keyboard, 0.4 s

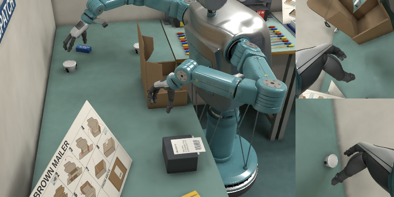R -370 857 1625, -25 94 24, -69 0 -72, 93, tips 15 -8 124, 21 97 127, 4 102 125. L 43 851 1114, -13 98 -11, 67 1 -74, 64, tips 15 -7 124, 21 -86 125, 4 -87 125. Base. Camera 1753, -1 59 81, 100 1 0

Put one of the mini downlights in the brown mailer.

R> a42 f32 s17 L> x1
